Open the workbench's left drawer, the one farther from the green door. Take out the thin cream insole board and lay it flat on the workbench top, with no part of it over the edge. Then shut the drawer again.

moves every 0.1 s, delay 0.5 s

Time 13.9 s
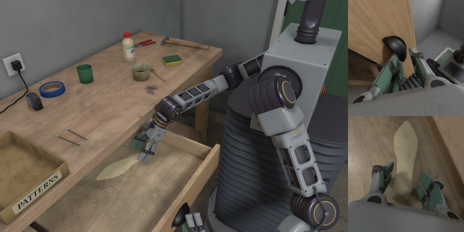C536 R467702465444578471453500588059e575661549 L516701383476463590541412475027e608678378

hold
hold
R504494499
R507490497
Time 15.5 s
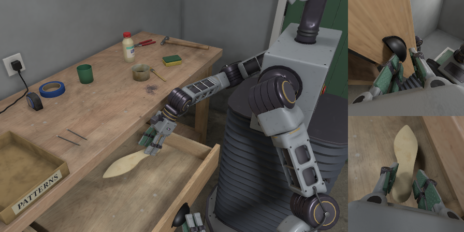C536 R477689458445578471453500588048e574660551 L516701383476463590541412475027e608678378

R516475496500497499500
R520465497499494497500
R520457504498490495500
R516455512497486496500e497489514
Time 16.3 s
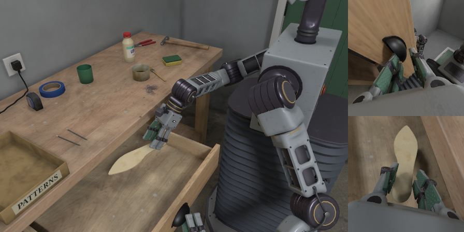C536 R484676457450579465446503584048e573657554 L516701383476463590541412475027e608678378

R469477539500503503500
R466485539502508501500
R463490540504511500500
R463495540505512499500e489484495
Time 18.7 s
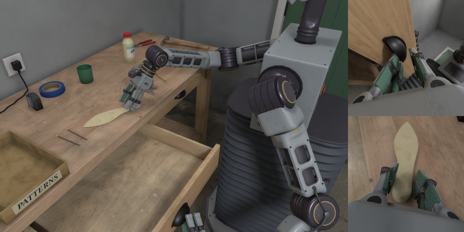C536 R454662498445578470452500588048e570645564 L516701383477463590542413474027e607678378

hold
hold
R502497501
hold
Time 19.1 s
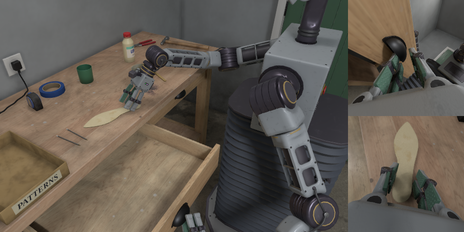C536 R454662498445578470452500588048e570645564 L516701383477463590542413475026e607678378

hold
hold
hold
hold
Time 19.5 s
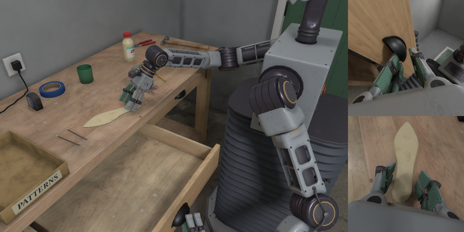C536 R454662498445578470452500588061e570645564 L516701383477463590542413474026e607678378

R502499500
hold
R501499500
R501498500
hold
R502497500 L501498501
R502492500 L496499504e497497493
R502484501 L489502509e493495488
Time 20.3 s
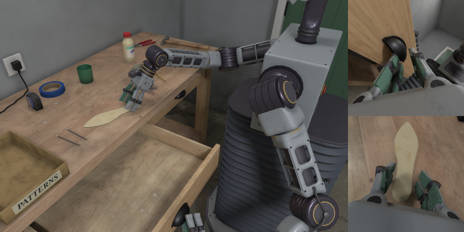C536 R454662498445578470452500588061e570645564 L516701383477463590542413474026e607678378

R505471503 L479502515e488499491
R508460505500500500520 L470502519
R516455511 L462501525
R523453515 L456500528
R528456515 L453495529
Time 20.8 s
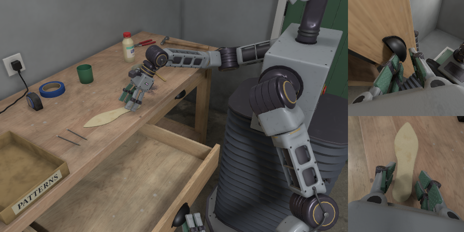C536 R454661498445578470452500588061e569643564 L516701383477462590543413474026e607677376

R527458513 L451495530
R521470509e503494509 L451495530
R513479506 L450495530
R507490504 L449495530
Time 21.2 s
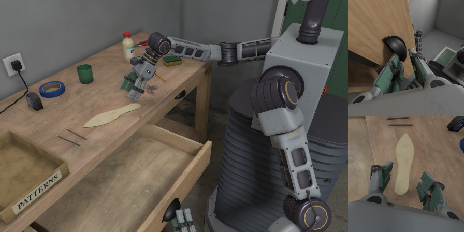C536 R459645501445578470452500588081e570638570 L504703390478460589544414473015e598681376

L449494530
L449494530
L449493529
L449493529
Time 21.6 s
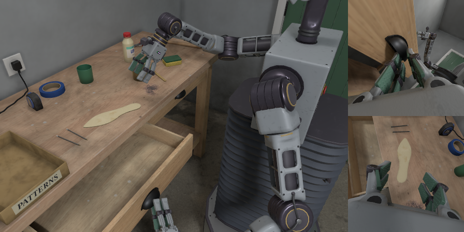C536 R469630505445578470452500588081e571635575 L485702402477463590542413474016e585685378

L449493529
L450492528
L452492527
L459492523
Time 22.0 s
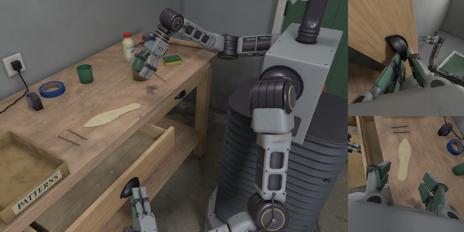C536 R469628506445578470452500588081e571634575 L466702414477463590542413474016e569687382

L467491518
L476491512
L482491508
L486491506
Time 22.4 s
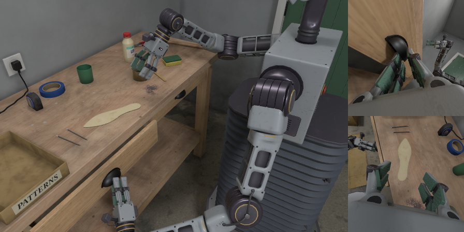C536 R469628506445578470452500588081e571634575 L447702426478463590542413474016e551687389

L487491505
L488491504500500499500
L487491505
hold
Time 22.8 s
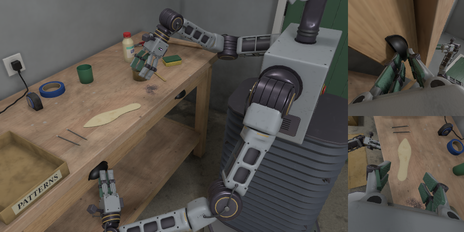C536 R469628506445578470452500588081e571634575 L436702433477463590542413475016e542685393

R500500500 L487491504
R499500502 L487491505
hold
L487491505499498498530
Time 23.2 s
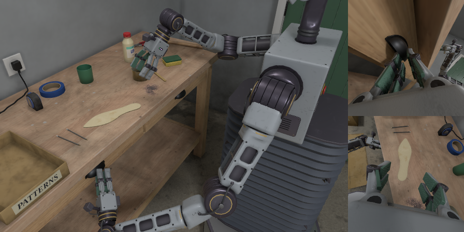C536 R470628506445578470452500588081e571634575 L434702434478463590542413474016e538684394

L490494503
L495495500
R503498500 L498492498e503502502
L498493499500498499500e501502503
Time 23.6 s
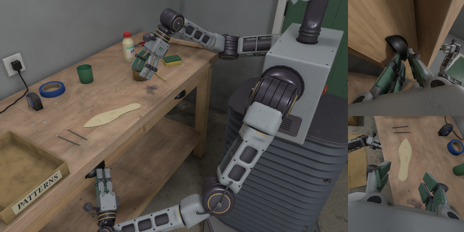C536 R470628506445578470452500588081e571634575 L434702434479462590542413474016e537683394

R503498499 L498494500
R502498499 L499495499
L499495499
hold
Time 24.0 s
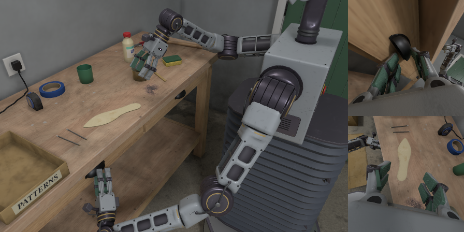C536 R469629507445578470452500588081e571634575 L433703434478463590542413475042e538684395

L501498497
L505502492
L514509483
L521515474
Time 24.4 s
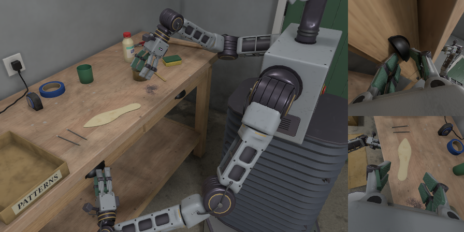C536 R469628506445578470452500588081e571634575 L433703434477463590541412475042e539684394

L525518468
L524517469
R501498500 L519513477
L513507486
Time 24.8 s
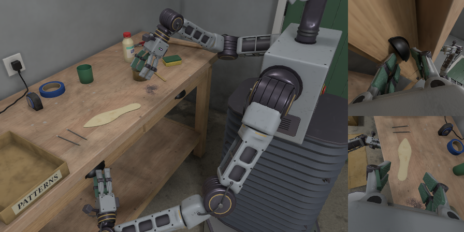C536 R469628506445578470452500588081e571634575 L434704431476463590541412475045e540684393

L507502493
hold
hold
hold
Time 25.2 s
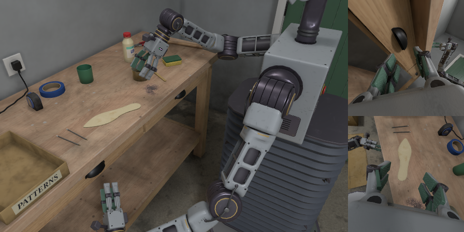C536 R469628506445578470452500588081e571634575 L443712418476463590541412475046e543684388

hold
hold
L502497501
L502496501
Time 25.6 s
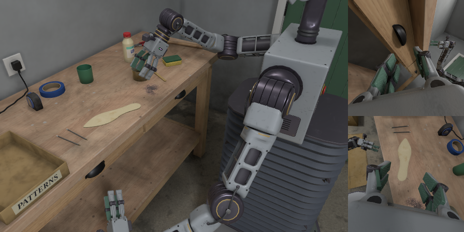C536 R469628506445578470452500588081e571634575 L445714416476463590541412475046e543683388

L502496501
hold
hold
hold
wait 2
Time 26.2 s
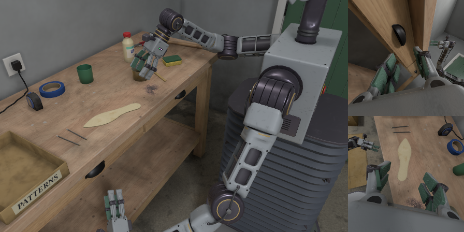C536 R469628506445578470452500588081e571634575 L446713416476463590541412475046e544684388

hold
hold
hold
hold
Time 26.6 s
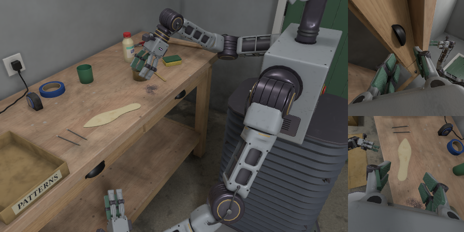C536 R469628506445578470452500588081e571634575 L446713416476463590541412475046e544684388

hold
hold
hold
hold
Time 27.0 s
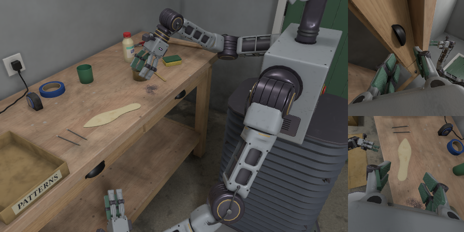C536 R469628506445578470452500588081e571634575 L446713416476463590541412475046e544684388

done
